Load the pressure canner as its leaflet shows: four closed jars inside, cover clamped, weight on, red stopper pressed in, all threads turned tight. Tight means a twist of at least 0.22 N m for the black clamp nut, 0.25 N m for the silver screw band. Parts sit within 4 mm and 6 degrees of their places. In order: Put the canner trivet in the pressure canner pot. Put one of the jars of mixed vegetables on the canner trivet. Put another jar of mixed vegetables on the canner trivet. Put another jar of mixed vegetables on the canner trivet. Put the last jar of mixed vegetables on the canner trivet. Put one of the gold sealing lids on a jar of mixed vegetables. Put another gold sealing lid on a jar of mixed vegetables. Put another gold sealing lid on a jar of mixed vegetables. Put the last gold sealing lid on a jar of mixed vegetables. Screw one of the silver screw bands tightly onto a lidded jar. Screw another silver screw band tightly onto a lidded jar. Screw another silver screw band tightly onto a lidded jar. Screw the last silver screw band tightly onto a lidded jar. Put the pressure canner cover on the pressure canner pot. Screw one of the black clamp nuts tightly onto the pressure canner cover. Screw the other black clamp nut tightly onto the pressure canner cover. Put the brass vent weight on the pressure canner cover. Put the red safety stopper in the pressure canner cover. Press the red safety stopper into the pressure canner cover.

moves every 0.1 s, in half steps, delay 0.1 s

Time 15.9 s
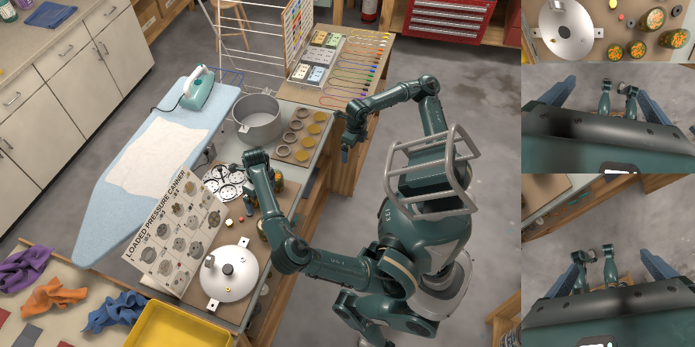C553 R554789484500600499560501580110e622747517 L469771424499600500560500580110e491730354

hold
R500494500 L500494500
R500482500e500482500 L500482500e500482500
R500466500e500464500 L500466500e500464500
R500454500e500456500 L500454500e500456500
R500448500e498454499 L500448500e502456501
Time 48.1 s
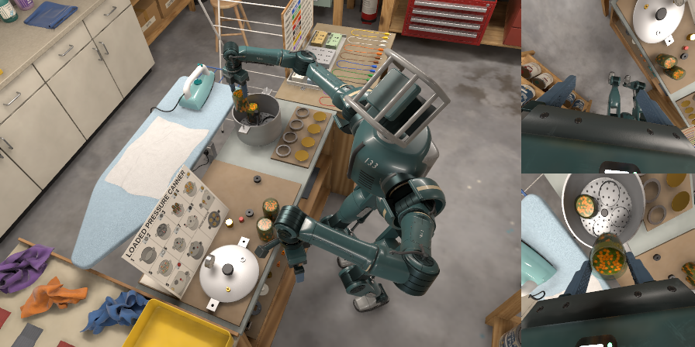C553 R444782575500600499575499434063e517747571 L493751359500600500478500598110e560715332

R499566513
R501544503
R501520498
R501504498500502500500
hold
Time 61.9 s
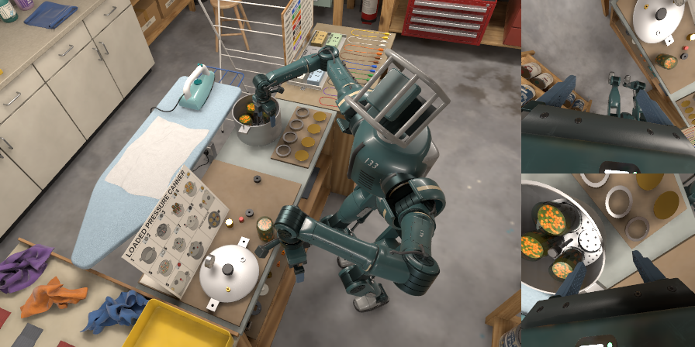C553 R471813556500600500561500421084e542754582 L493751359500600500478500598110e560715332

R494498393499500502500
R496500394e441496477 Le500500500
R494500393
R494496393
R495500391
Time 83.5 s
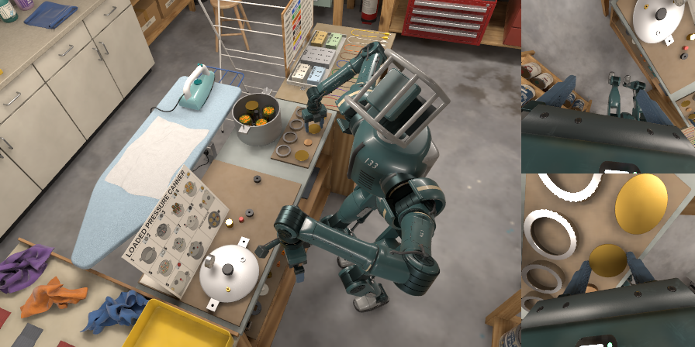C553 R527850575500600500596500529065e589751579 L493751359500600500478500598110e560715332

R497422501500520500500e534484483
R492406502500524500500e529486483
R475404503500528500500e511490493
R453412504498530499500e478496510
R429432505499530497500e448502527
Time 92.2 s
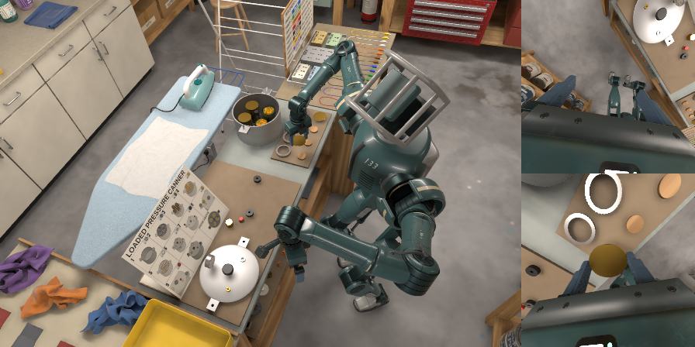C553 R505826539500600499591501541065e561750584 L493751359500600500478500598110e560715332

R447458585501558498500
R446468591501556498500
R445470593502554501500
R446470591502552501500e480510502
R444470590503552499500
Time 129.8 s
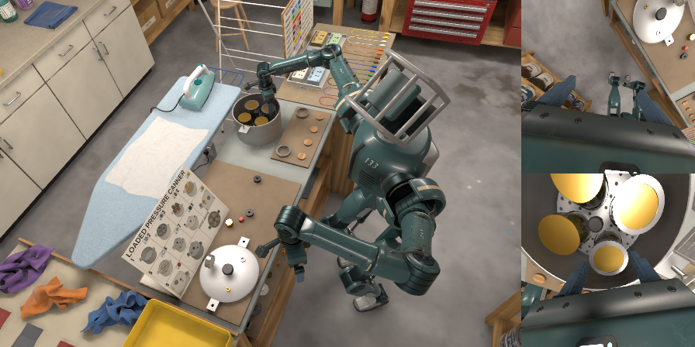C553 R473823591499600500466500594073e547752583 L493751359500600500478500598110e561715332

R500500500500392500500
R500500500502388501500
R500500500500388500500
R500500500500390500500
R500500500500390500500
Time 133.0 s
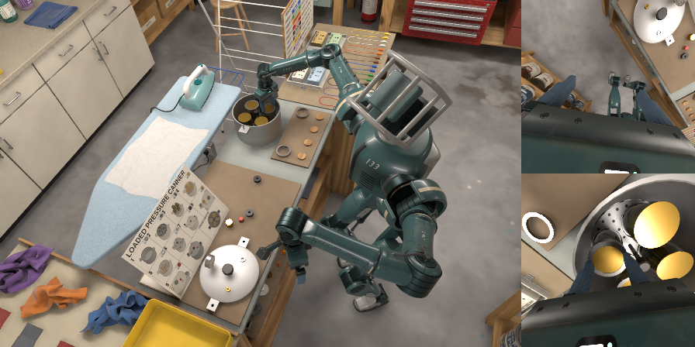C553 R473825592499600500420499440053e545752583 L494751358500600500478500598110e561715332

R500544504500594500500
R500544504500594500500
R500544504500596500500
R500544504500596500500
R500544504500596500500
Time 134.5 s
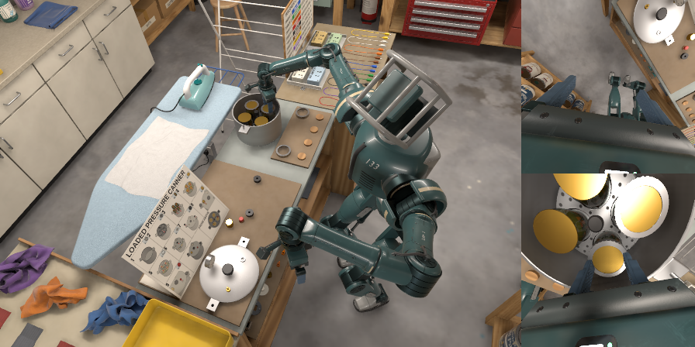C553 R473825592498600499465500593053e545751583 L494751358500600500478500598110e561715332

R500494500
R501474498501496498500
R501452498502468501500
R504446500502436501500
R514448504500412500500
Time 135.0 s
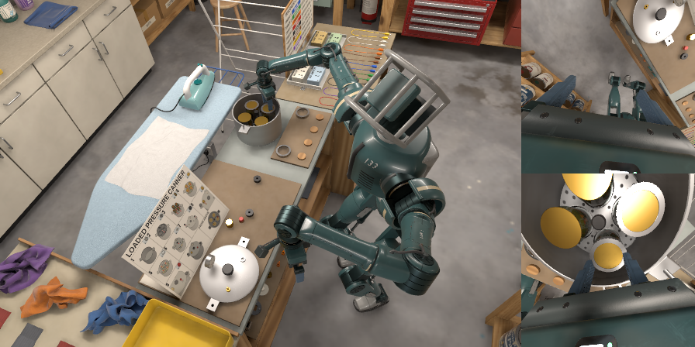C553 R473819592500600500455500590053e547750583 L493751359500600500478500598110e561715332

R524454508498400499533
R534468509498394499500
R542480512501392498500e541486502
R554498515501392498500e549482500
R565512517500394500500e555480499
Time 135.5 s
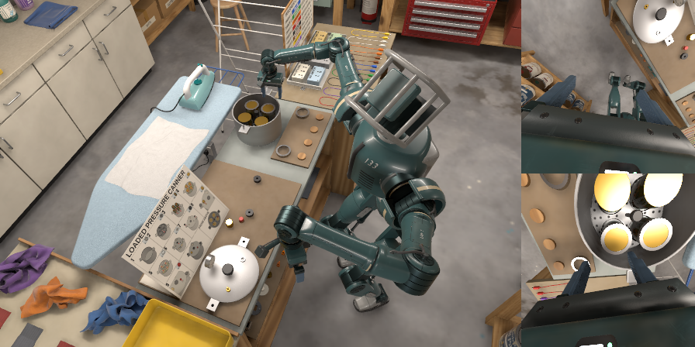C553 R480809594500600500402500518072e555745584 L493751359500600500478500598110e561715332

R573522519498392499500e561482496
R574528520498392499500
R577534520498392499500
R577540520500392500500
R574554520500398500500e547502492
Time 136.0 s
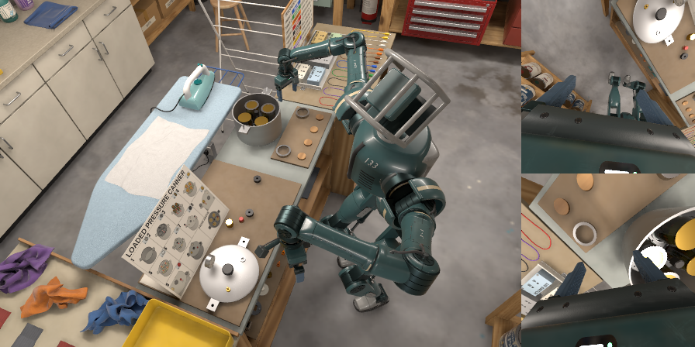C553 R499815600500600499432499427086e571740582 L493751359500600500478500598110e561715332

R567572518500408500500
R546584512500432500500
R528586508500458500500
R512568503500480500500
R504546500
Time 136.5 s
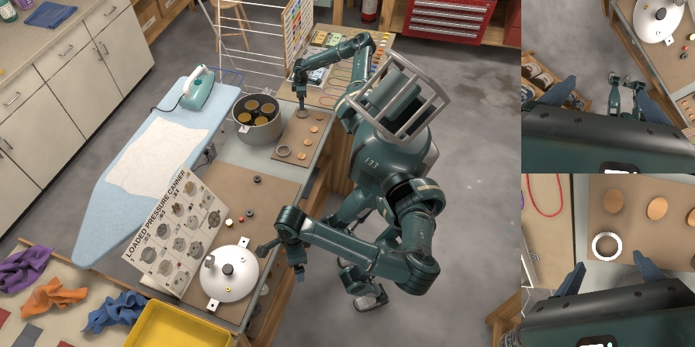C553 R515834604500600500498500400086e577742582 L493751359500600500478500598110e561715332

R502522501
hold
R500500500500500500500
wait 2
R497520501
R497538501
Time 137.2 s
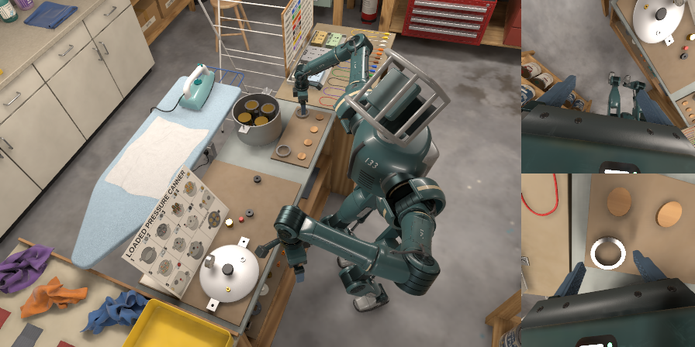C553 R515840604500600500501500400086e574743582 L493751359500600500478500598110e561715332

R497540501e482520506
R499530502
R500518500
hold
hold
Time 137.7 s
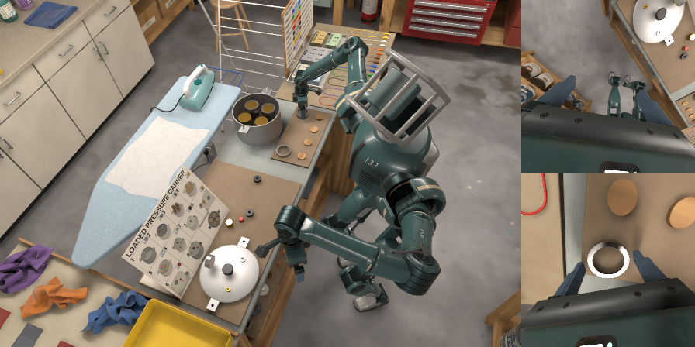C553 R515849605500600500501500400086e570746583 L493751359500600500478500598110e561714332

R500500500500500500475
hold
hold
hold
hold
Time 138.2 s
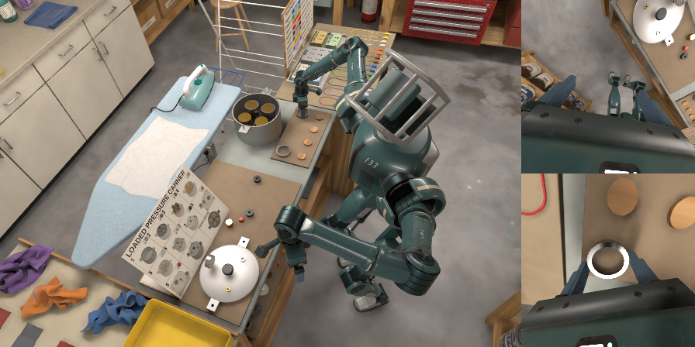C553 R515849605500600500501500400071e570746583 L493751359500600500478500598110e561714332

hold
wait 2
R500472500
R500444500
R502418501
R498402499500498500500e541478488
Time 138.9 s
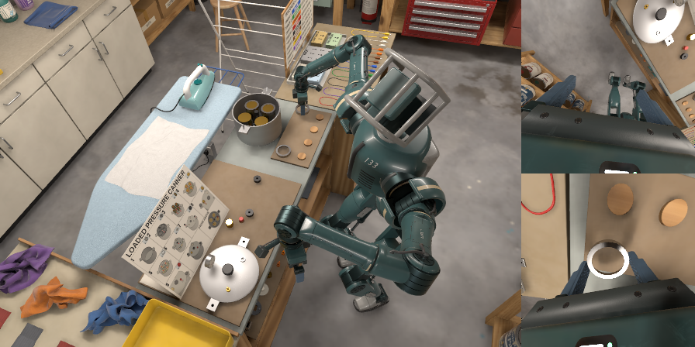C553 R515841604500600500501500400070e573744583 L493751359500600500478500598110e561714332

R486396496500486500500e530484490
R472400492498468499500e510488495
R447418483499440497500e483498504
R426440475501416498500e458510511
R409464472500402500500e437516515
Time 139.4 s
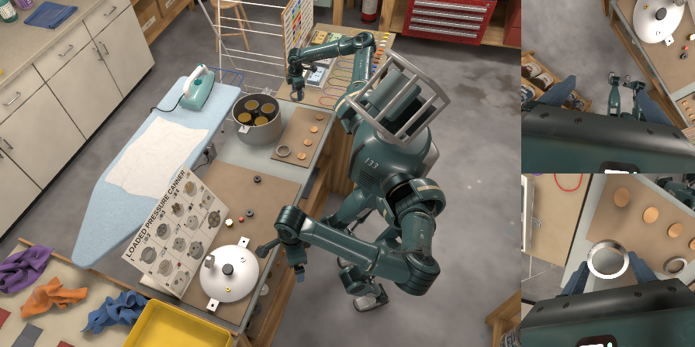C553 R506815602500600500534500406070e578740581 L493751359500600500478500598110e561715332

R406482470500396500500e428524514
R406490470500394500500e420530511
R406490470500392500500e416532507
R406492470500392500500
R404492469500392500500
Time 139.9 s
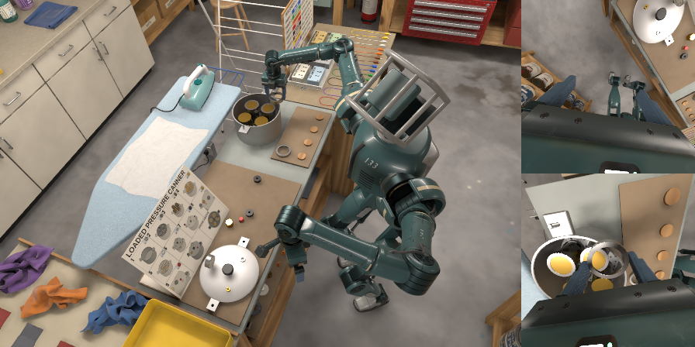C553 R481810593500600500597500477070e558747584 L493751359500600500478500598110e561715332

R406492470500394500500
R407492468500392500500
R406490470502392501500
R408494471502394501500
R416510472500406500500
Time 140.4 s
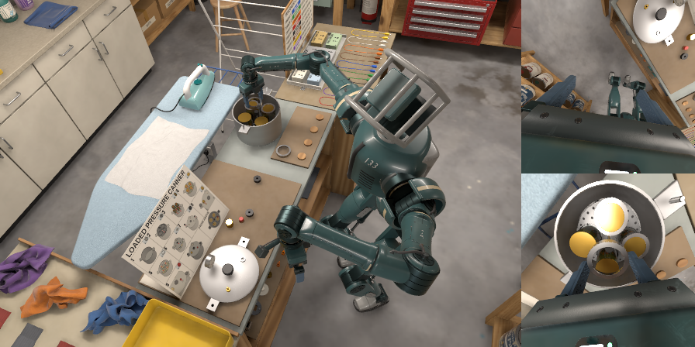C553 R455808584500600500572500570070e533755580 L493751359500600500478500598110e561715332

R432526477500422500500
R461534487502452501500
R486536496502482501500
R499524502
hold
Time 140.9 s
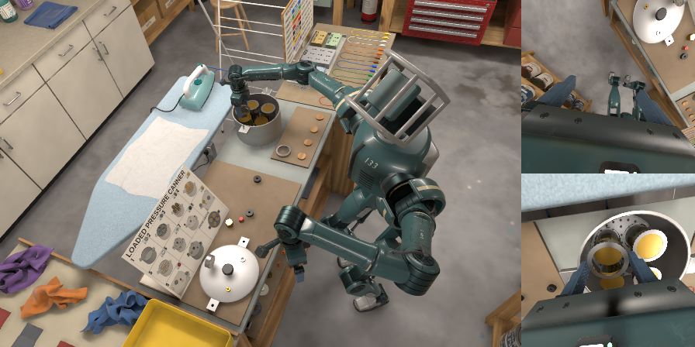C553 R443815580500600500531500595070e519761572 L493751359500600500478500598110e561715332

hold
hold
hold
R501518498
R501538498e500502500
R501542498
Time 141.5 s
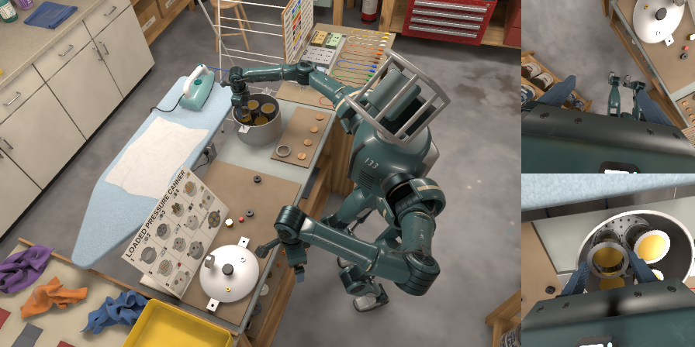C553 R444817580500600500532500595070e519761572 L493751359500600500478500598110e561715332

R500534500
R502528501
R499522502500506500500
R502514501500546500500
R502514501500588500500
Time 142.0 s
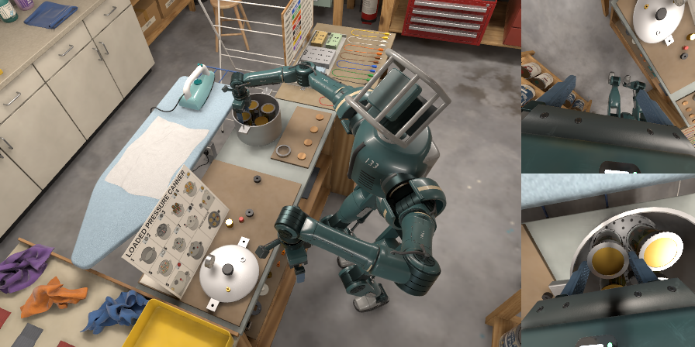C553 R444825580499600500537501593070e519762572 L493751359500600500478500598110e561715332

R502514501498606499500
R502514501498610499500
R502514501500612500500
R502514501500612500500
R501514503499612502500
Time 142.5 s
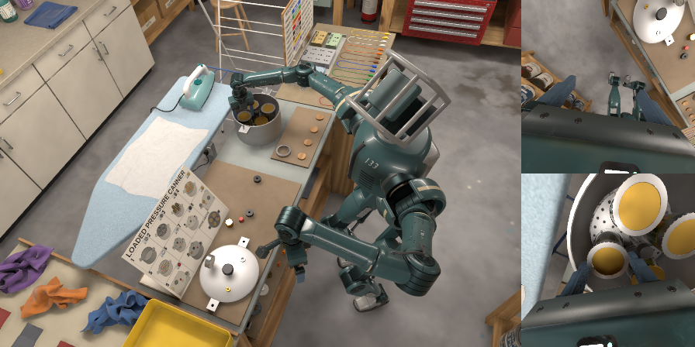C553 R444825580499600500598500520070e519763572 L493751359500600500478500598110e561715332

R501514503499612502500
R502514501499612502500
R502514501500612500500
R501514503500612500500
R502514501500612500500
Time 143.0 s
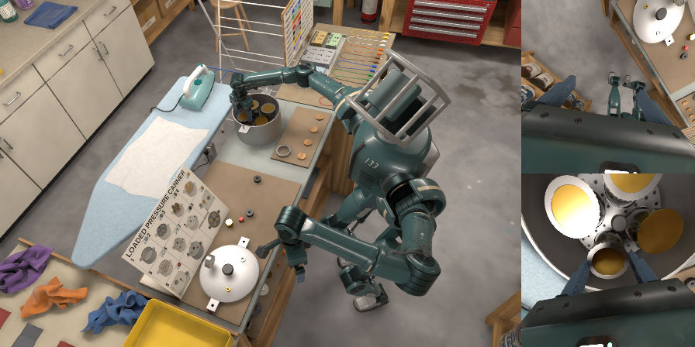C553 R444825580499600500567500426070e519763572 L493751359500600500478500598110e561715332

R502514501500612500500
R502514501500610500500e497496501
R502514501500610500500
R502514501498612499500
R502514501498612499500
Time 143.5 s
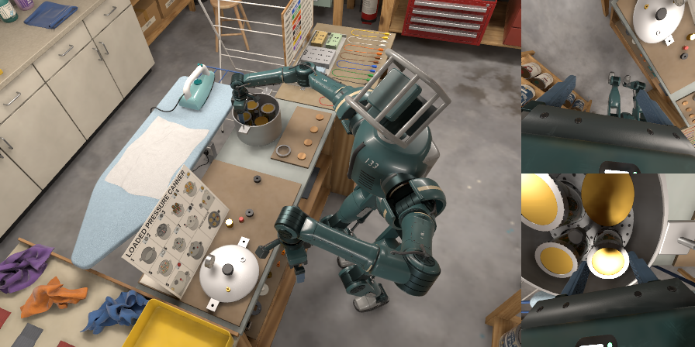C553 R444826580499600500470500404070e519763572 L493751359500600500478500598110e561715332

R502514501498612499500
R502514501498612499500
R502514501498612499500
R502514501500612500500
R500514500499612502500
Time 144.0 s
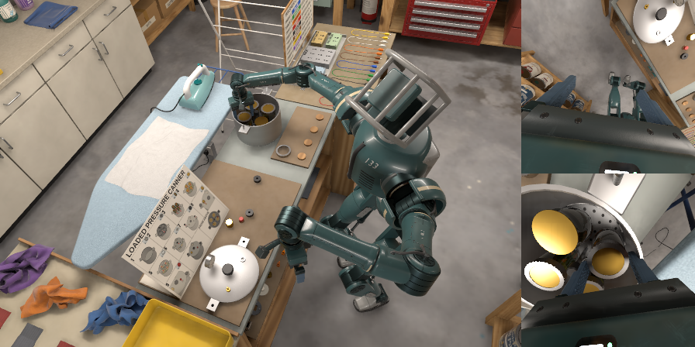C553 R444826580500600500403500477070e518763572 L493751359500600500478500598110e561715332

R500514500499612502500
R500512500500610500500
R502512501500610500500
R502512501499612502500
R500506500500612500500
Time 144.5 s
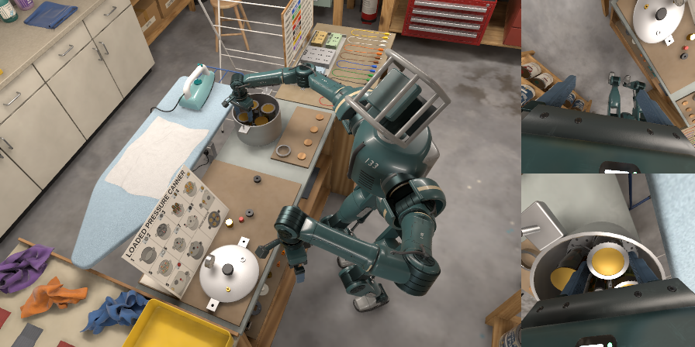C553 R444826580499600500430500572070e519764572 L493751359500600500478500598110e561715332

R499502502500604500510
R499500502500566500506
R500500500500524500500
hold
R500498500
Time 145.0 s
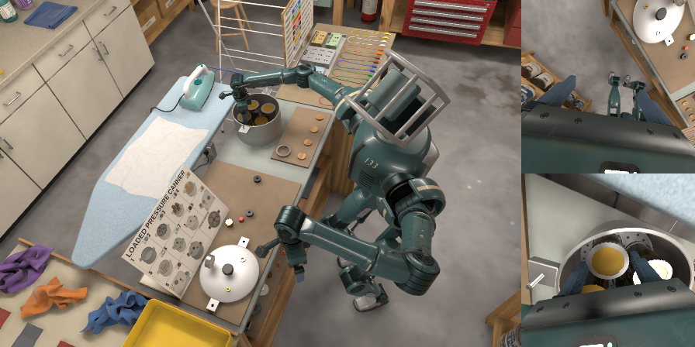C553 R444826580500600500484500599076e519764572 L493751359500600500478500598110e561715332

R500490500500500500500
R500480500500496500500
R500484500500478500500
R502494501500452500477
R502500501500424500500e501492503
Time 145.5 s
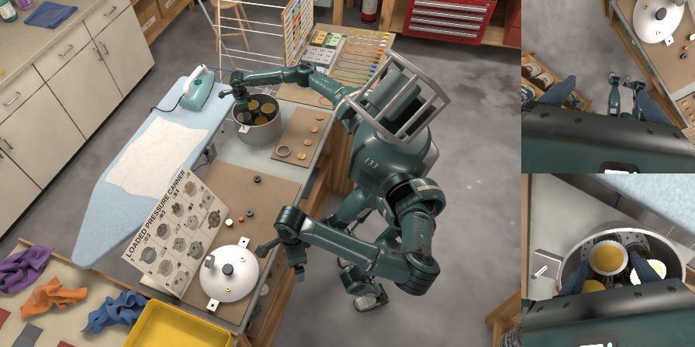C553 R444823580499600500472500596076e519763572 L493751359500600500478500598110e561715332

R500500500501402498500
R500498500501392498500
R501500498500390500500
R500500500500390500500
R500500500501390498500
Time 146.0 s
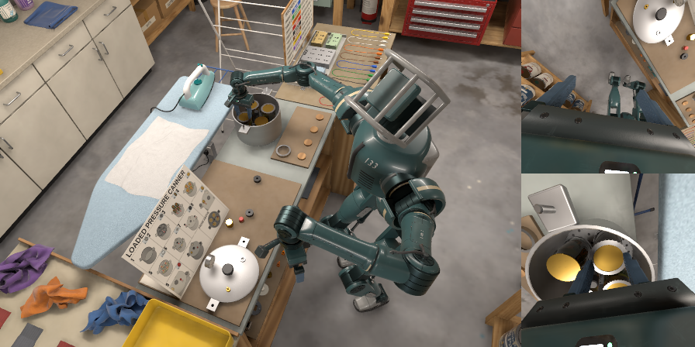C553 R444823580499600499406499534053e519762572 L493751359500600500478500598110e561715332

R500502500501388498500
R500502500500390500500
R500500500500390500500
R500500500501390498500
R500500500501390498500
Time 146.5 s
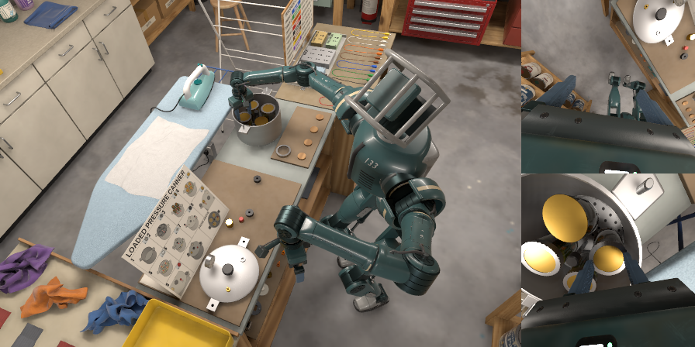C553 R444823580499600500423499436053e519763572 L493751359500600500478500598110e561715332

R500500500500390500500
R502500501500390500500
R500500500501396498500
R500504500501434498500
R500506500
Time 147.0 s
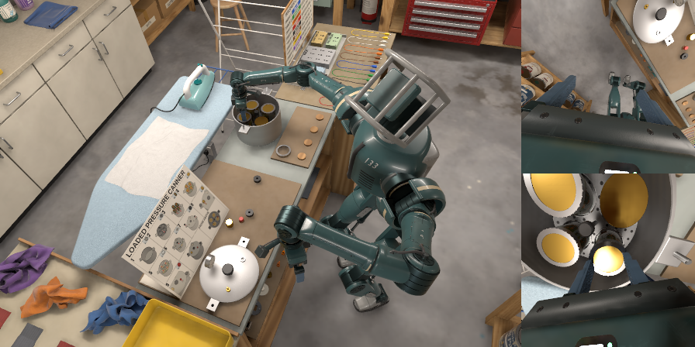C553 R444823580500600500510500400053e519763572 L493751359500600500478500598110e561715332

hold
hold
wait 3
R498504499500502500500
R497508501500508500500
R499512502500518500500
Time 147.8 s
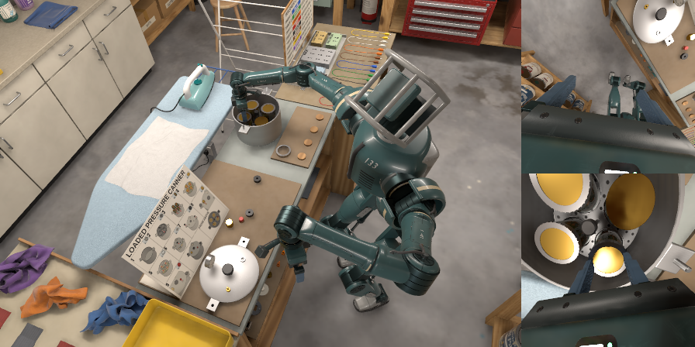C553 R444824580500600500513500401053e519763572 L493751359500600500478500598110e561715332

R498516503500528500500
R498522503500536500500
R498528503502538501500
R498534503503550499500
R498538503501574498500
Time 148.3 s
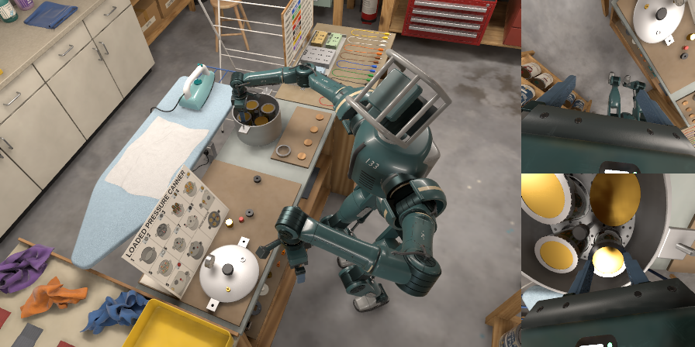C553 R444825580499600499487499401054e518764572 L493751358500600500478500598110e561715332

R498542503501590498500
R498544503501594498500
R498546503500596500500
R498548503500596500500
R498548503500596500500
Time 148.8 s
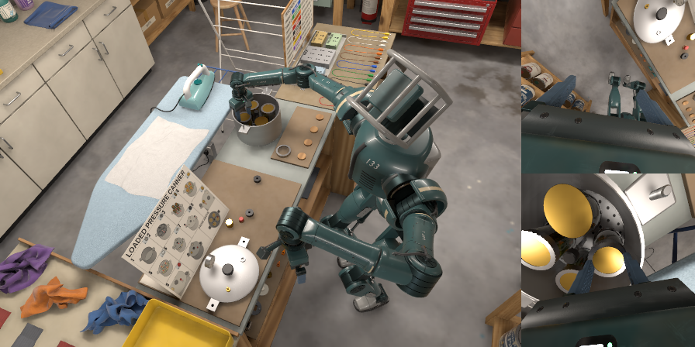C553 R444825580499600500420499440054e518764571 L494751358499600500478500598110e561715332

R498548503500596500500
R498548503500596500500
R500548504500596500500
R500548504500596500500
R500548504500596500500
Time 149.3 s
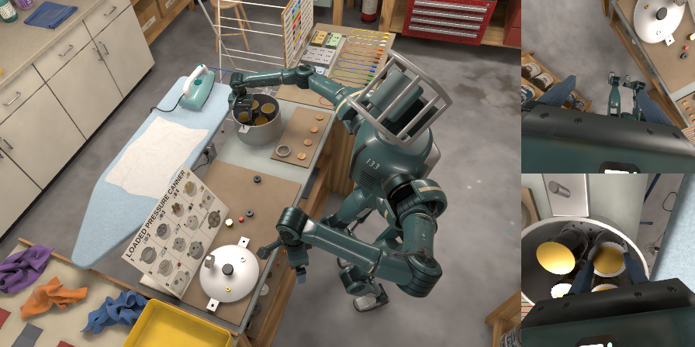C553 R443825580500600500403500525054e517765571 L494751358499600500478500598110e561715332

R500548504502596501500
R500548504503588499500
R499550502503566499500
R499550502503546499500
R499550502501532498500
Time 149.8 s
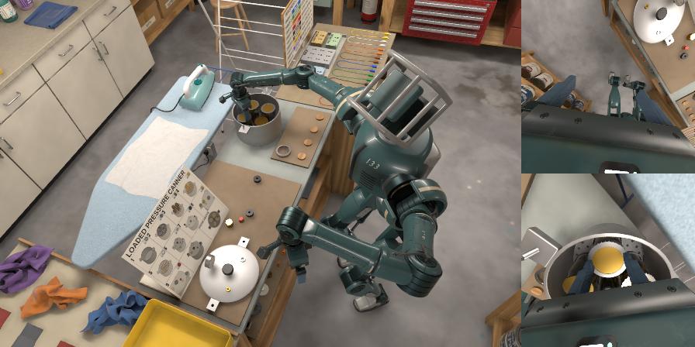C553 R443825580499600499450500587054e518765571 L494751358499600500478500598110e561715332

R498550503501520498500
R501550503504510498500
hold
hold
R501532503
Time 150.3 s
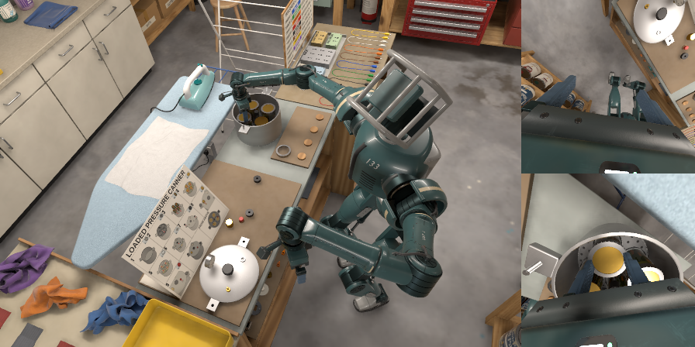C553 R443825580499600499465501594054e518765571 L494751358499600500478500598110e561715332

R501516503
R499498502
R499478502503496499533
R504460498502468501500
R514454490500436500500
